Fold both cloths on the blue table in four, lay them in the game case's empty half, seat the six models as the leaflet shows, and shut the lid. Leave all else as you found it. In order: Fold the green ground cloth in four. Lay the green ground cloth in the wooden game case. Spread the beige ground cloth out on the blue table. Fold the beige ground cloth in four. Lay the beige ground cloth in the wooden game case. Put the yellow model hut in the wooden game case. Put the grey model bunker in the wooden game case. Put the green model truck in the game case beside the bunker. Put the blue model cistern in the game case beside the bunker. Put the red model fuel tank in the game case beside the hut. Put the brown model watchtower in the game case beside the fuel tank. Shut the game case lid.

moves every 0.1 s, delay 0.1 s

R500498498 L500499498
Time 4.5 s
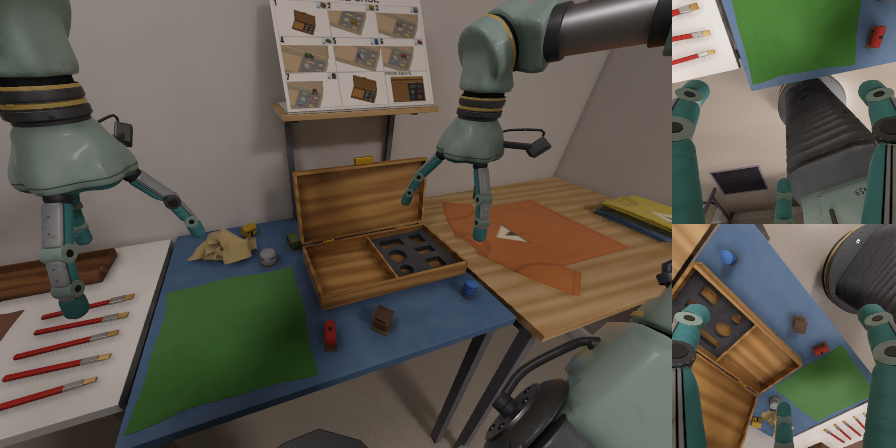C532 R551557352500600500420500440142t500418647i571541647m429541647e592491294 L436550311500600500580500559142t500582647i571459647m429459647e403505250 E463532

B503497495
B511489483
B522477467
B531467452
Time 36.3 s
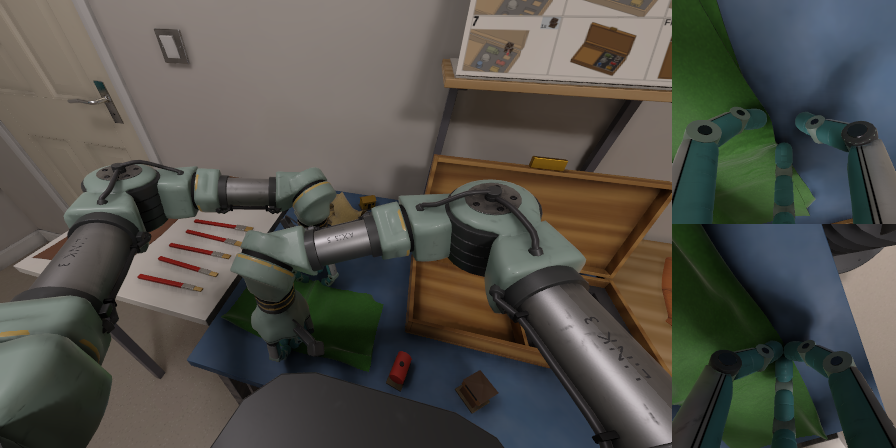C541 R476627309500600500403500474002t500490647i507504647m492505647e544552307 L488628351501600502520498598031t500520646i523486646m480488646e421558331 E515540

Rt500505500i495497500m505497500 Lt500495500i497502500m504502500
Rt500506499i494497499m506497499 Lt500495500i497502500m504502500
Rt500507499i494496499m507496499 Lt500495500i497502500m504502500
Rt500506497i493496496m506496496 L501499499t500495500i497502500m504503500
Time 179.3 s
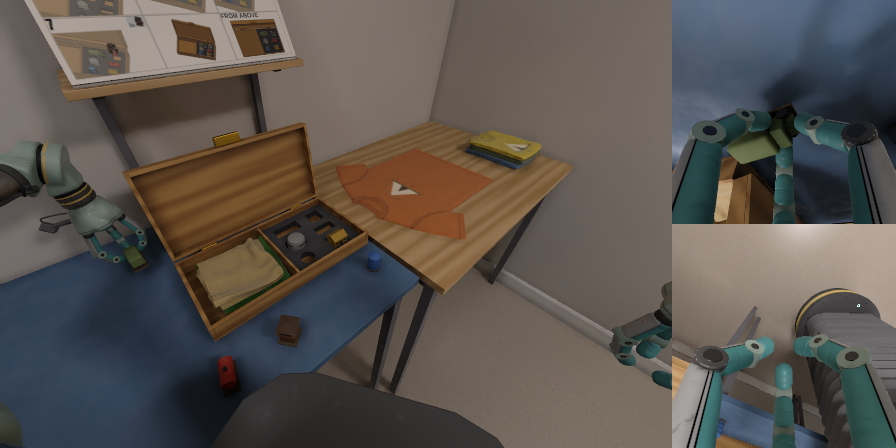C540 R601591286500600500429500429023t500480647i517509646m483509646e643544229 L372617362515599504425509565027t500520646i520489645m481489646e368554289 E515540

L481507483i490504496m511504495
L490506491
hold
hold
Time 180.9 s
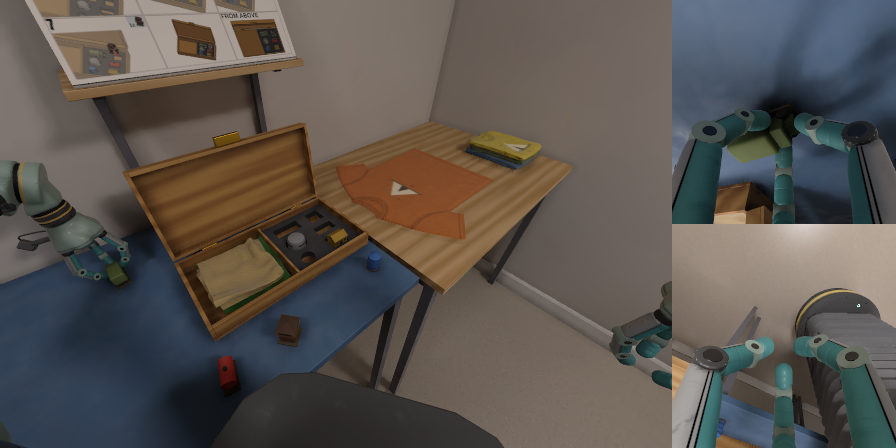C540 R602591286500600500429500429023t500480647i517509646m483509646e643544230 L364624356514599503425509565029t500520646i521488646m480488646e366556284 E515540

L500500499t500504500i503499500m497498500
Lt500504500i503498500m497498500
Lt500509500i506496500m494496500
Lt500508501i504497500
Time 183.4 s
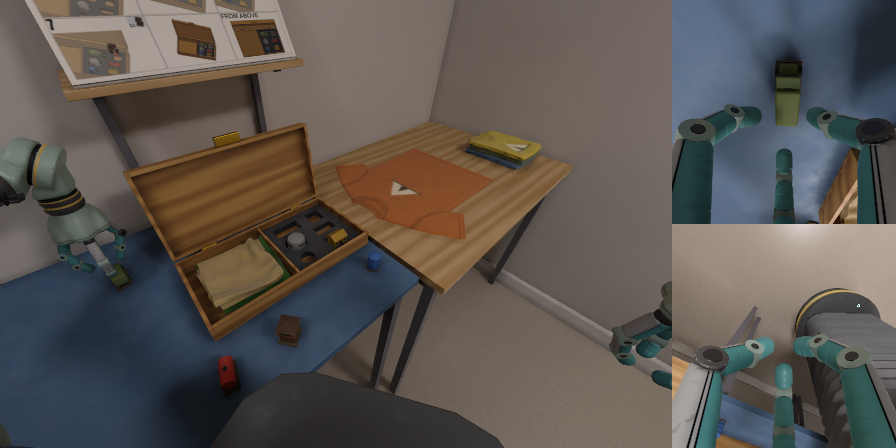C540 R601591286500600500429500429023t500480647i517509646m483509646e643544230 L371614348500600493524507597049t500533646i528484646m472484646e365554282 E515540

hold
hold
hold
L501500499
L501503499
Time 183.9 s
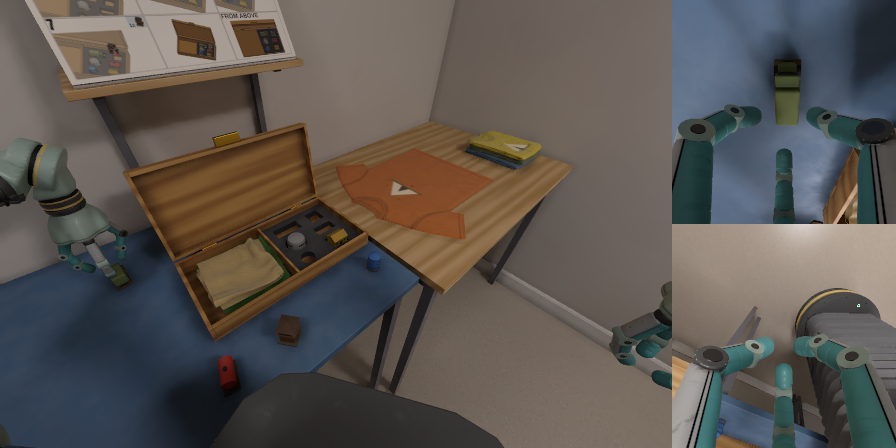C540 R601591286500600500429500429023t500480647i517509646m483509646e643544230 L372614348500600493526507596049t500533646i528484646m472484646e365554282 E515540

L501508500500499500500
L501513500
L501516500
L501516499500499500500t500496500i497502500m503502500
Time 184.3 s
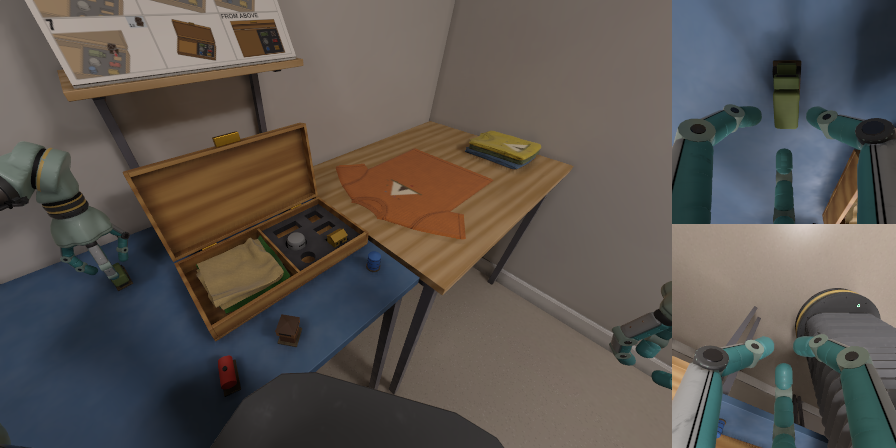C540 R601591286500600500429500429023t500480647i517509646m483509646e643544230 L372616348500600493526507596049t500533646i528484646m472484646e365555282 E515540

L501513499t500489500i490505500m510506500
L501510499t500489500i490505500
Lt500488500i490506500m510506500
Li493504500m507504500
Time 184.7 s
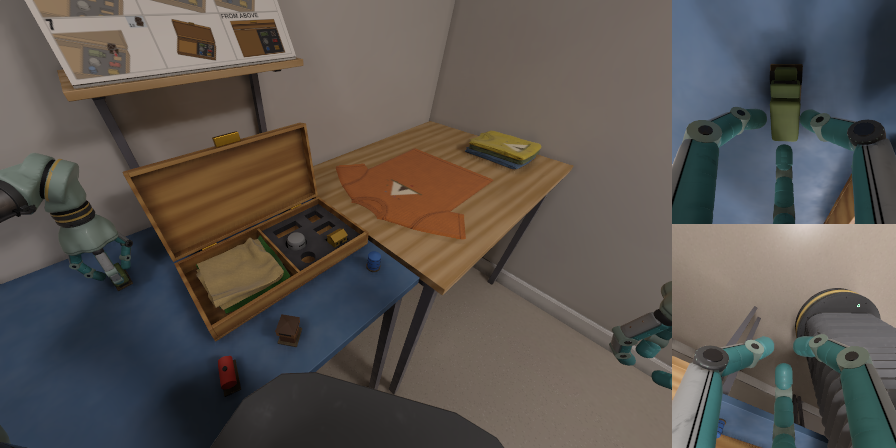C540 R601591286500600500429500429023t500480647i517509646m483509646e643544230 L372622348500600493525507597033t500524647i522487646m479488647e365555282 E515540

Lt500498499i497503498m503502498
Lt500496496i492506495m507504495
Lt500493496i489508494m510506494
Li490507495m509505495
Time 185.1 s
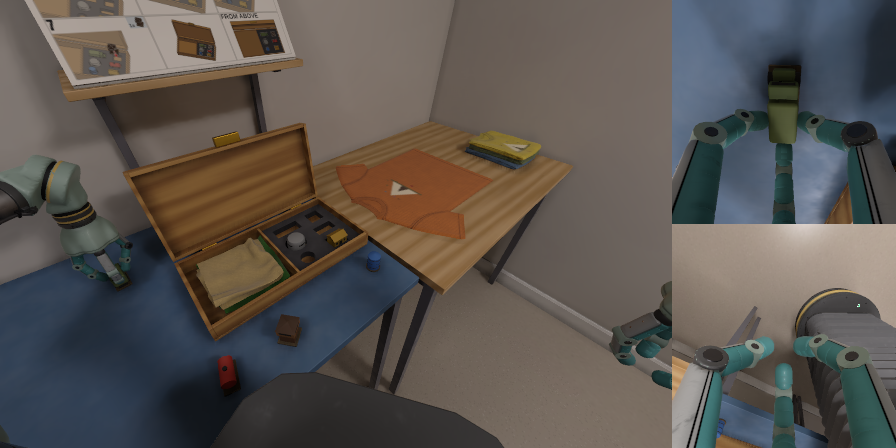C540 R601591286500600500429500429023t500480647i517509646m483509646e642544230 L372622348500600493525507597029t500522647i520487647m481489646e365555283 E515540

Lt500493497
Lm508504496
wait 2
L500498499
L500495499
L501489499
L504478496501503500500
L509468493501506500500
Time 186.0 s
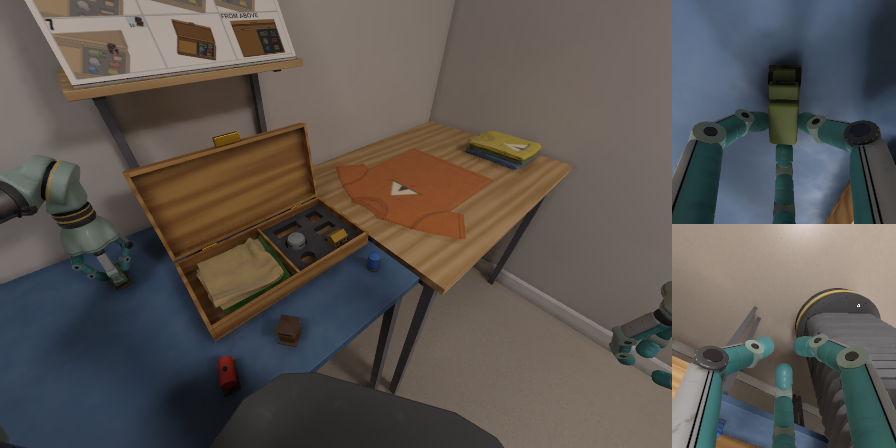C540 R601591286500600500429500429023t500480647i517509646m483509646e643544230 L372621348500600493525507597028t500522646i520488646m482490645e365555282 E515540

L517459487500511500500
L525455480500516500500
L535459473500521500500i491508495m508504497
L544467467500524500500
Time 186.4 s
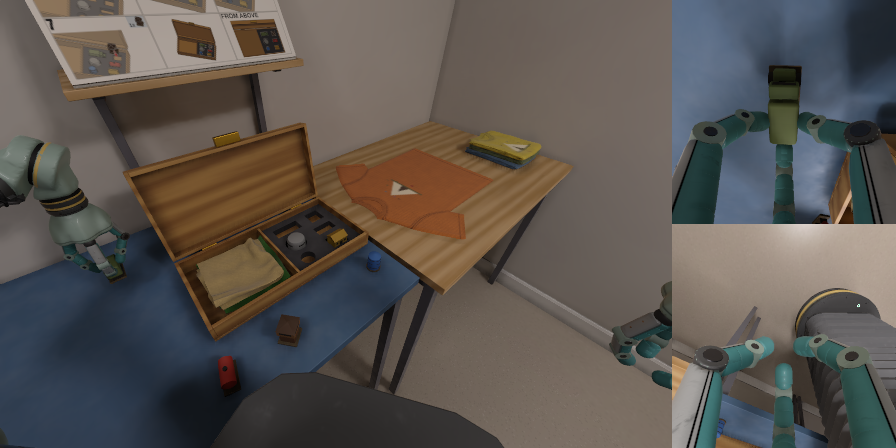C540 R601591286500600500429500429023t500480647i517509646m483509646e643544230 L376611345500600493534506594028t500522646i520488646m482490645e364554280 E515540

L551479461500526500500
L556488460499527500500
L557494467499527500500
L557497479499527500500
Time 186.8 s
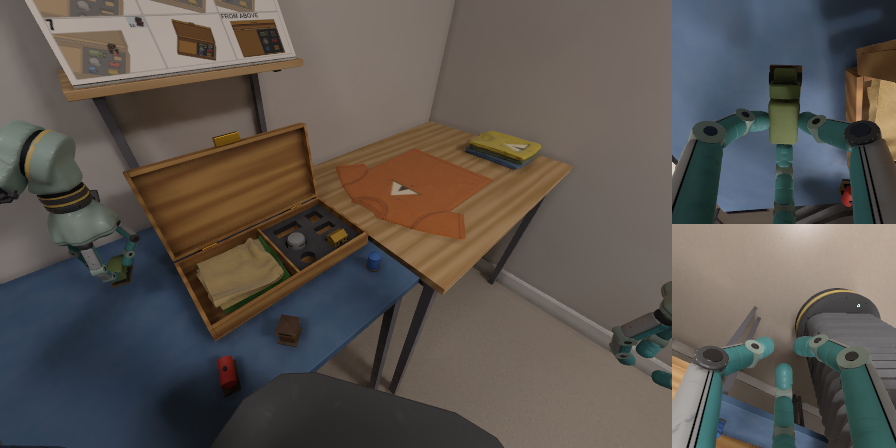C540 R601591286500600500429500429023t500480647i517509646m483509646e643544230 L391603335497600494558506581028t500522646i520489646m482490645e362554275 E515540

Re499500501 L556499499500527500500e514489532
L554499518500527500500
L552498535500527500500
L551498545500527500500
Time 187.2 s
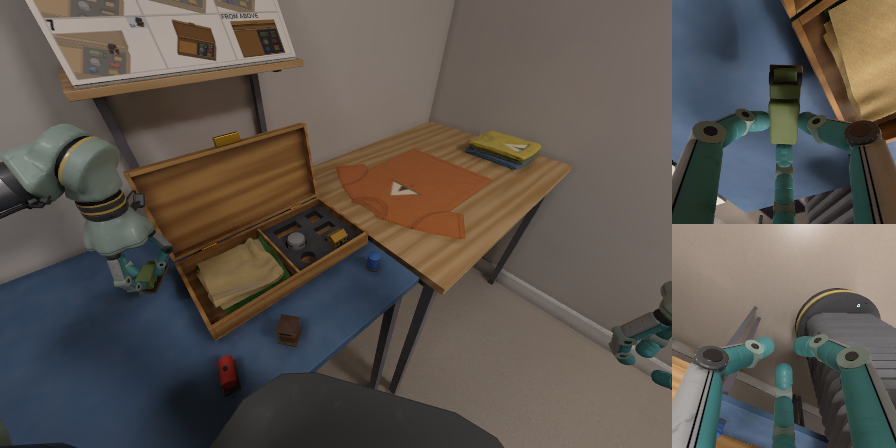C540 R602591286500600500429500429023t500480647i517509646m483509646e642544230 L411602333495600495582507557028t500522646i520489646m482490645e367550287 E515540

L551499550500527500500
L552499552500527500500
L552498553500527499500
L551498553500527499500
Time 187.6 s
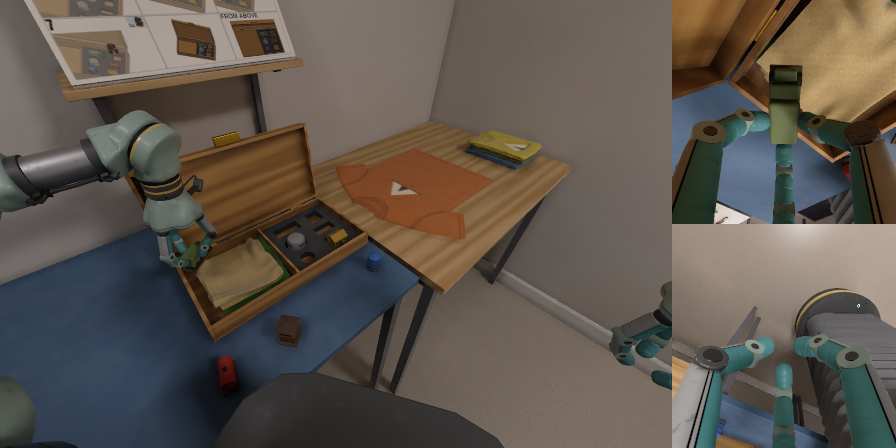C540 R601591286500600500429500429023t500480647i517509646m483509646e642544229 L425602347494600496594508534028t500522646i520489646m482490645e377546301 E515540

L551498553501527500500
L551499553501527500500m507503497
L551500553501528500500
L549503552501527500500
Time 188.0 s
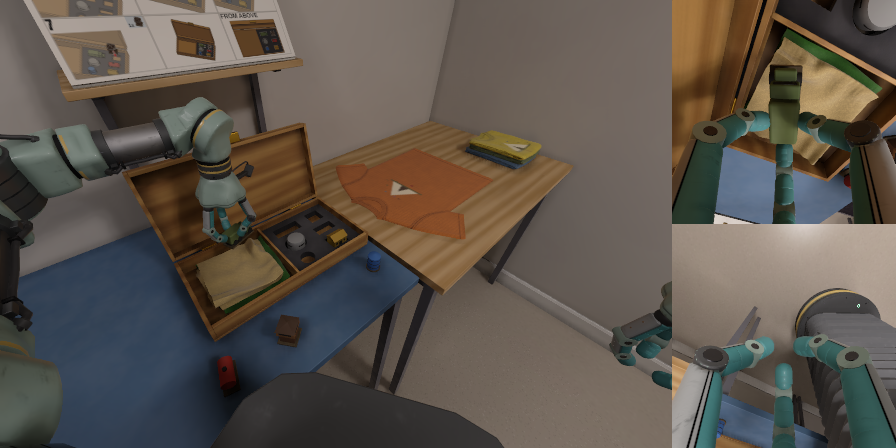C541 R601591286500600500429500429023t500480647i517509646m483509646e642544229 L441602364493600497600507505028t500522646i520489646m482490645e394543317 E515540

L545508548501525500500
L540513542501522500500
L530518531501517500500
L521521522501512500500
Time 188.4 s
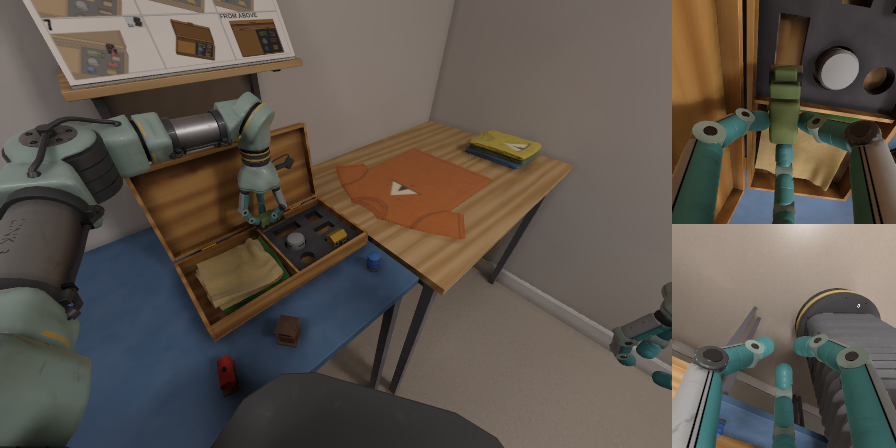C541 R601591285500600500429500429023t500480647i517509646m483509646e642544229 L456605380492600499597507477028t500522646i520489646m482490645e413543328 E515540

L511519512501507499500m506504497
L505515505
L501508501
hold
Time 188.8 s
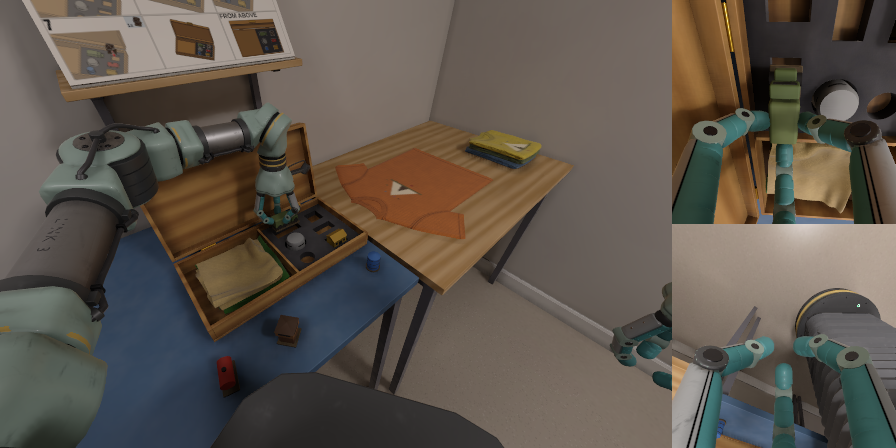C541 R601591285500600500429500429023t500480647i517509646m483509646e642544229 L461611386493600501594507467028t500522646i520489646m482490645e420546331 E515540

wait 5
L498499499
hold
hold
hold
